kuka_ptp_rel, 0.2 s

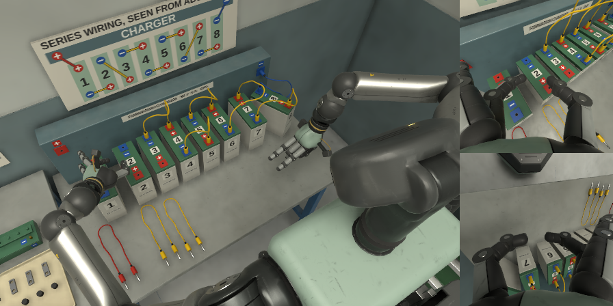R joints 85 67 -93 123 -68 4 56, 428 -229 984, 1 33 -94, 0 94 33, 25, tips 0 -22 129, 23 101 131, 0 20 131, -23 101 131. L joints 22 34 8 91 -69 -21 129, 679 306 1032, 70 -49 -52, -60 -80 -6, 33, tips 0 26 145, 23 -102 129, 0 -25 146, -23 -103 129. Torso joints 812. Base. Camera 11 305 1918, 48 -31 -82, -51 -86 2

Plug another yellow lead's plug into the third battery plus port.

R: PTP_REL {A1 0.19, A2 -0.42, A3 0.12, A4 0.71, A5 -0.26, A6 -0.40, A7 1.08}
R: GRIP(25.3)
L: PTP_REL {A1 -0.38, A2 0.27, A3 0.56, A4 -0.12, A5 -0.13, A6 0.66, A7 -0.19}
L: GRIP(34.0)
SET_base({forward -9.2, left 23.3, turn_left -0.02})
